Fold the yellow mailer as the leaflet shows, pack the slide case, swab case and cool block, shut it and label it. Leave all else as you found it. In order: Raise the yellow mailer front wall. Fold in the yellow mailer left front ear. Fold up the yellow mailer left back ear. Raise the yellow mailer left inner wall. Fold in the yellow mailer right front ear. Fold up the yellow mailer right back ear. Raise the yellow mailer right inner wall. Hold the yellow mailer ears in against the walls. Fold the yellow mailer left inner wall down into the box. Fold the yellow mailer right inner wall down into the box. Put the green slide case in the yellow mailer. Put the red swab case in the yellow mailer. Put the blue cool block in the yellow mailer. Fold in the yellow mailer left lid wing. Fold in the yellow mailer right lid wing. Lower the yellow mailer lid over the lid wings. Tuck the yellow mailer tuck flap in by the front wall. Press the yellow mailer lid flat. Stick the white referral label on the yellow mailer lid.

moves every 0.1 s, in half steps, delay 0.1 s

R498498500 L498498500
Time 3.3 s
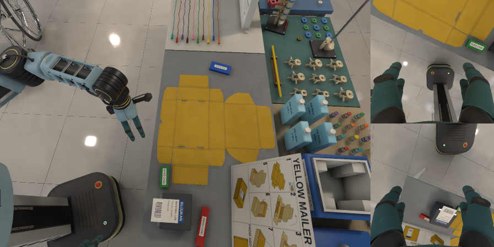C566 R445649213500600500466500594112t519434631i519566631m481566631r481434631e414608144 L455655321500600500534500406112t519566631i519434631m481434631r481566631e383611344

B501502499
B504507497
L496500502 B509514494
B513521490
B517528487
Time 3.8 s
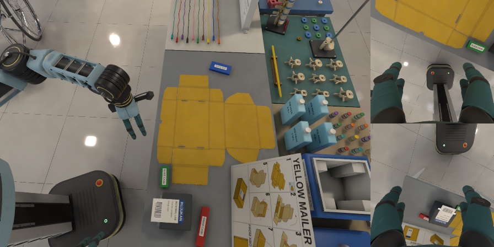C566 R445649215500600500467500594112t519434631i519566631m481566631r481434631e414607147 L457655324500600501533501406112t519566631i519434631m481434631r481566631e385611347

B520535485
B524540482
B527545479
B530549478
R498500502 B532552476
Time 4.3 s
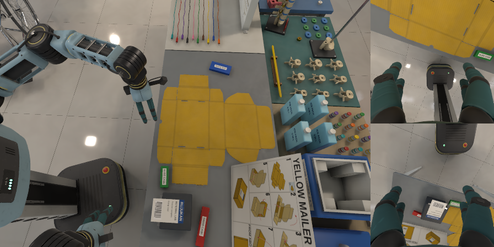C566 R449649233500600500474500596112t519434631i519566631m481566631r481434631e413607165 L468655340500600500526501404112t519566631i519434631m481434631r481566631e396611366

B534555475
B536558474
B537559473
L498500502 B537559473
B536558473
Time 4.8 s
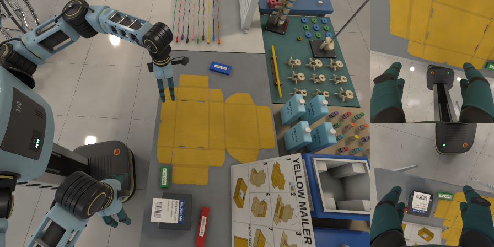C566 R456649258500600500483500599112t519434631i519566631m481566631r481434631e413608192 L485655362500600500516500401112t519566631i519434631m481434631r481566631e416611395

B535557474
B534555475
B532553476
B530549477
B527544480
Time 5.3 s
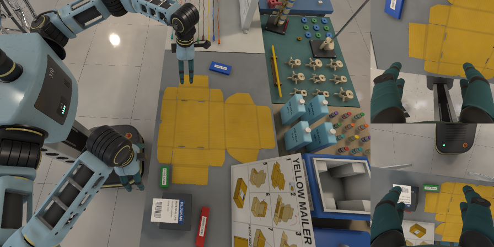C566 R465649281500600500493500600112t519434631i519566631m481566631r481434631e416608220 L504655382500600500507500400112t519566631i519434631m481434631r481566631e439611422

B524539482
B520534485
B516527487
B513521490
B509514494
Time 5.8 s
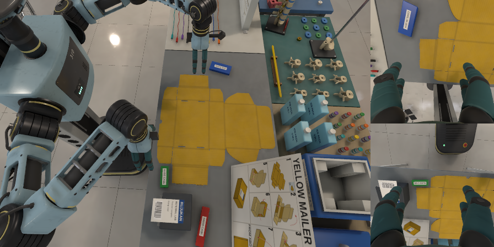C566 R471649295500600500499500600112t519434631i519566631m481566631r481434631e419608238 L517656393499600500501500400112t519566631i519434631m481434631r481566631e455611438

B504507497
hold
hold
hold
hold
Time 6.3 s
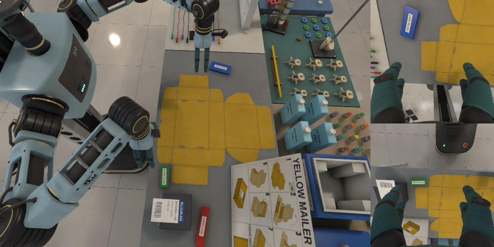C566 R472649296500600500500500600112t519434631i519566631m481566631r481434631e420608242 L519655394500600500500500400112t519566631i519434631m481434631r481566631e459611441

hold
hold
hold
R500502502500492500500 L490502497498494498500t500499500i500501500m500501500r500499500
R523520509500454500500 L458520481493466491500t500488500i500512500m500512500r500488500
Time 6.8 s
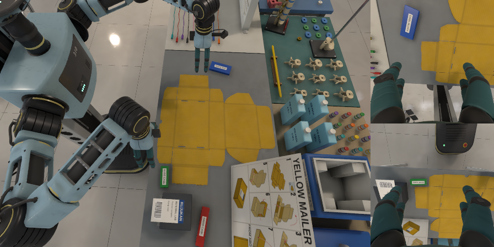C566 R472649296500600500500500600112t519434631i519566631m481566631r481434631e420608242 L519655394500600500500500400112t519566631i519434631m481434631r481566631e459611441

R548542519500412500500 L415540462484434484500
R565556525500380500500 L383556447477410478500t500489500i500511500m500511500r500489500
R569562526500366498500e560500533 L368562439473398477500t500489500i500511500m500511500r500489500
R571564526500360498500 L362564435471394477500t500489500i500511500m500511500r500489500
R573566526500360496500 L361564434471394479500t500489500i500511500m500511500r500489500
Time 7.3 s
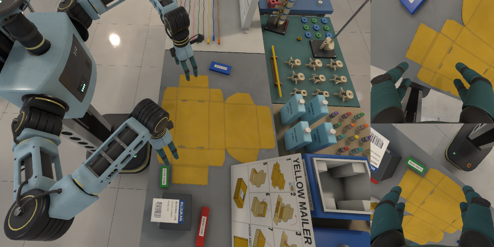C566 R483658300499600500436499577112t519434631i519566631m481566631r481434631e428608246 L501665385516598493549486414085t519550631i519449631m481449631r481551631e454613454

R575568525500360498500 L361566432471396479500t500489500i500511500m500511500r500489500
R580570527500360498500 L363566431471396479500t500490500i500511500m500511500r500489500
R582572529500360498500 L363566431471396477500t500496500i500509500m500509500r500491500e543508417
R584574531502360496500 L372560436473400479500t500496500i500504500m500504500r500496500e549514386
R586576530502360496500 L408542454480428484500t500497499i500504499m500504499r500496499
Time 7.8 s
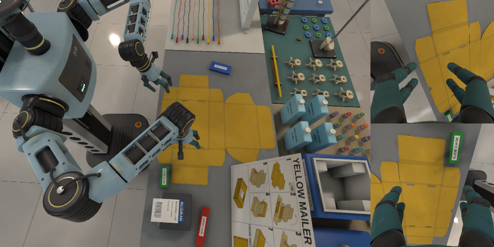C566 R500673305499600499401499486112t519434631i519566631m481566631r481434631e441611255 L473679371539592496589462475057t519536631i519464632m481464632r481536632e456614450

R588578530502358498500e562538567 L449522476487460491500t500488498i500516497m500516497r500484497
R590578532502358498500e561544575 Lt500495499i500508499m500508499r500492499
R584574531500366498500e555546578 Lt500502500i500498500m500498500r500502500
R559552523500404496500e535532556 Lt500506501i500493501m500493501r500507501
R530528513e518520530 L498498502
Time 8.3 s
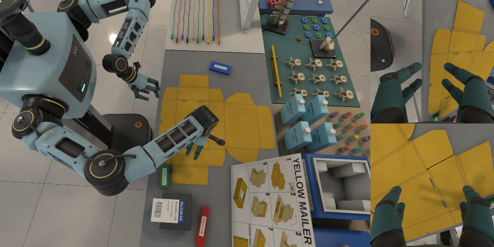C566 R518689312498600500458499409112t519434631i519566631m481566631r481434631e455619269 L465683366544590500590456500045t519531630i519470630m481470630r481530630e461616438

Re505510509
hold
hold
hold
R500526500500476500500 L494506501
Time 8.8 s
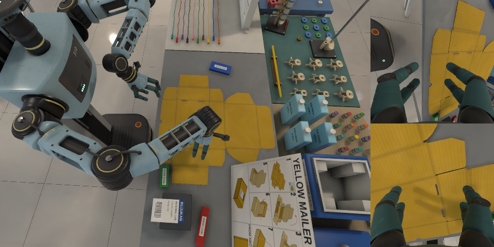C566 R521691312500600500471500404112t519434631i519566631m481566631r481434631e457622273 L465683366544590500590456500051t519534631i519467631m481467631r481534631e461616438

R498550500500454500500 L490514501
R498554500500454500500 L486520500
R498544500500470500500 L486520500
R498532500 L486520500
R496524504 L486520502
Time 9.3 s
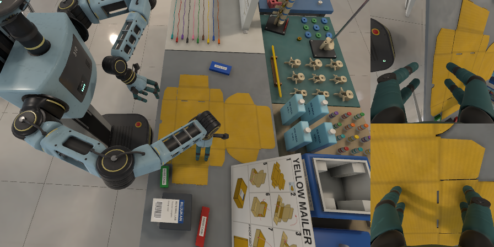C566 R521700312500600500494500400112t519434631i519566631m481566631r481434631e457626273 L463686366544590500590456500051t519534631i519466631m481466631r481534631e461617437

R494516521500496498500 L486520502
R493514541500496500500 L486520502
R493514557500494500500 L488520501
R492512567500494502500 L488522501
R492512569500492500500i500497501m500497501 L488522503
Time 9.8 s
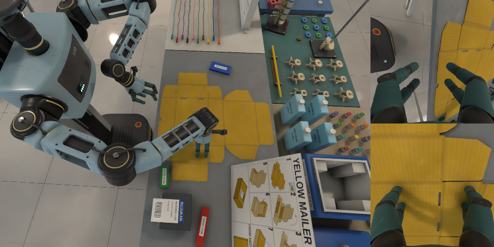C566 R520701318501600501497501400112t519435631i519569630m481569630r481435631e458627276 L460690366544590500590456500051t519534631i519466631m481466631r481534631e462620435

R492512569498492500500i500496502m500496502r500498500 L486520502
R490512570498492500500i500495502m500495502r500498499 L486520502
R490512568t500499499m500494502 L486518502
R492512549i500494502m500494502r500498499 L492514501
Rt500499500m500493503
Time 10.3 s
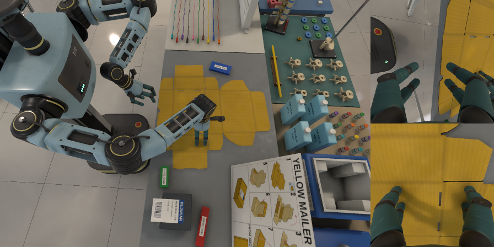C566 R519701331501600500501500400112t519434631i519568630m481569630r481434631e461628283 L458695366544590500590456500051t519534631i519466631m481466631r481534631e462623434

R495512513500498500500r500498500
Ri500494503m500493503
Ri500494503
Rt499500500i500493503m500493503
R485512508m500492503
R463510510 L500498502
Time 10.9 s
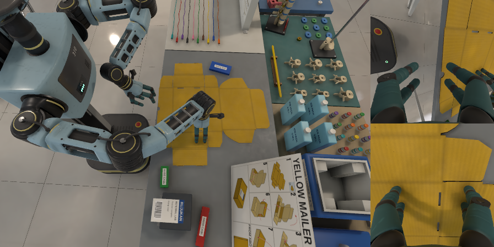C566 R519701333501600500502500400112t519433631i519568631m481568630r481434631e462628285 L457695366544590500590456500051t519534631i519466631m481466631r481534631e463623433

R441510513i500493502 L498496502
R427508512r500501500e488482467 L498494500
R435508510i500494502e491484473
R456508505t500502501e494494483
Rr500503501
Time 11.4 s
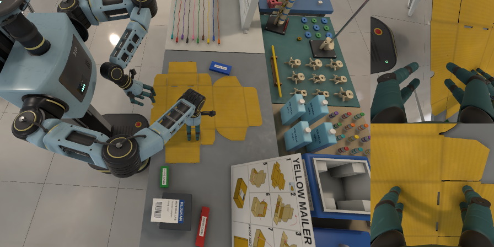C566 R511701335502600500503500400112t518432631i519565631m481565631r481431630e460625280 L457695367544590500590456500051t519534631i519466631m481466631r481534631e462623433

Rr500504501
Rt500503501i500496501
Rm500495502r500504502
Rr500504502
Rt500503501i500497502r500504502
Rm500495502r500505502
L498498500
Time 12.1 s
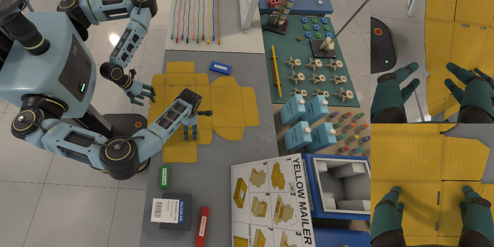C566 R507701336501600500503500400112t519433631i519565631m481565631r481432631e460624279 L457695366544590500590456500051t519534631i519466631m481466631r481534631e462623433

Ri500497501m500496502
Rr500505502
Rm500496501 L498500500
Rt499503501
Rr500505502
Rr500506502 L500504500
Ri500497501 L510526503
L521548506500498500500
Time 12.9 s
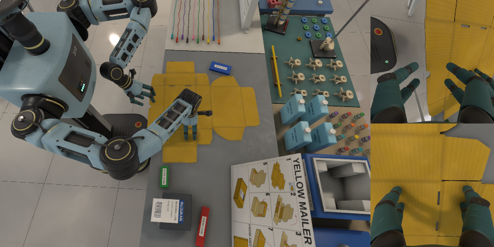C566 R507701336501600500503500400112t518434631i519565631m481566631r481433631e460624279 L457695367544590500590456500051t519534631i519466631m481466631r481534631e462623433

Rt500502501 L527552507
Ri500498501 L527544505
L526524501
L528508501
Rt500501500i500498500e500506502 L520488500e499484506
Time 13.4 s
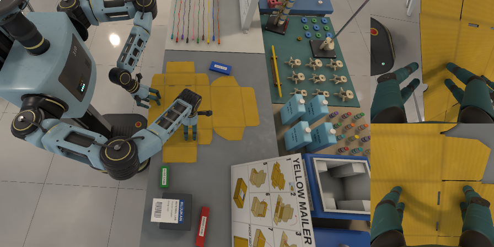C566 R507701336501600500503500400112t518435631i519566631m481566631r481434631e460624279 L462703368544590500590456501051t519534631i519466631m481466631r481534631e462627434

L510472499
L504464500
Rm500496502r500506502 L504462500
L508458499
Ri500498501 L512452499
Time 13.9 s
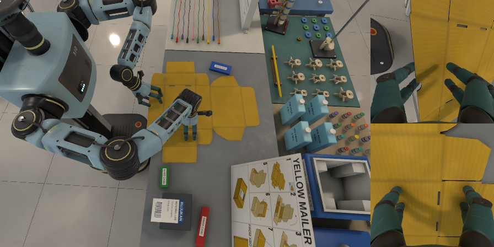C566 R507701336501600500503500400112t518434631i519566631m481566631r481434631e460624279 L465698368544590500590456501054t519534631i519464631m481466631r481534631e462623436

L524448499
L534446500i500505500
Rt500500501i500500501 L548450498
Rt500499500i500501500 L560456499i500509499
L570468498i500510499m500505500
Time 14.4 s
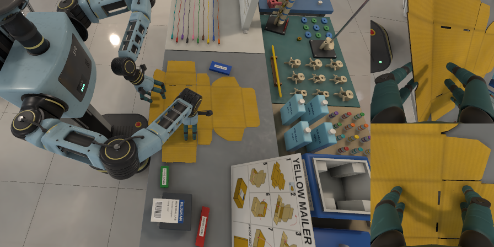C566 R507701336501600500502500400112t518435632i519565631m481566631r481434631e460624279 L471688368544590500590456501057t519534631i519461631m481461631r481534631e461618440

L576482499i500510499m500507500
Ri500501499 L578498499i500509499m500508500
Rm500496501 L576512499i500509499e502506496
Rt500499500 L568528498m500507499
R494508499500500502500i500501500r500504502 L558538499
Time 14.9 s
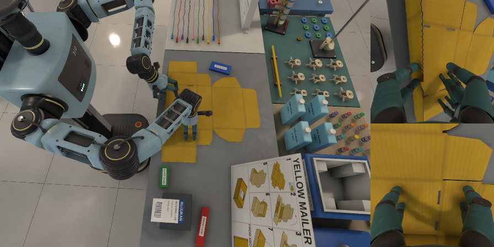C566 R507701336501600500502500400112t519434631i519566631m481566631r481435631e460624279 L486686368543590500590457501049t519534631i519469630m481466631r481534631e460617442

L538532502i500502501
L522514501t500505500i500495501m500497500r500506500
L515474504t500517500i500479502m500482501r500517500
L517440508t500528500i500463500m500465500r500529500
Rt499501500 L513420525500500502500t500525500i500461497m500463497r500528500
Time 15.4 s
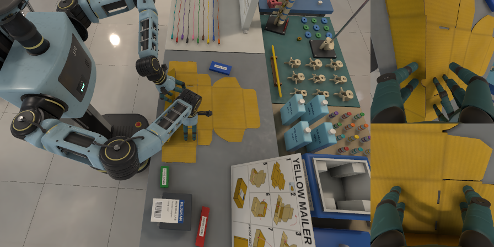C566 R507701336501600500503500400112t519433631i519566631m481565631r481435632e460624279 L493687368543590500590457501067t519544632i519461632m481459631r481542631e460619441

Rt499501499 L503418546501500508500t500517499i500465492m500467493
Rr500504501 L485442580502500518500i500478492m500480493r500509499
Rm500497501 L470470610501500526500i500493498
Rr500503501 L456492628502500532500i500507503m500503502e436504610
R496508498 L451504637500500534500i500512505m500511505e426510607
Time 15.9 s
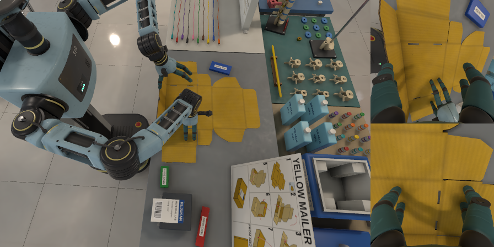C566 R507701336500600500503500400112t518434630i519566631m481566631r481435631e460624279 L491675382534594500594466501112t519566631i519421626m481420625r481566631e454614453

Rt500500501 L448512639500500536500i500511504m500513506e417514602
Rm500497502 L449526633502500534500i500506502
L464560605501500528500
Rr500502501 L480590571502500520500
Rt501500500 L490580537
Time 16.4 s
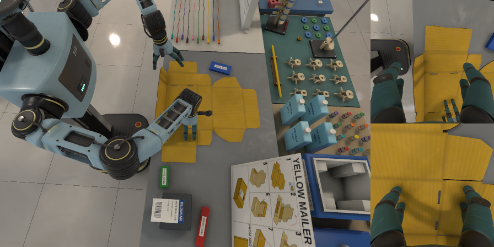C566 R507701336501600500503500400112t518434631i519566631m481566631r481435631e460624279 L482681408512599499599488501112t519566631i519433631m481433631r481566631e438617473

L496548517
hold
hold
Rr500501501
Rm500497501
L512510497500502500500
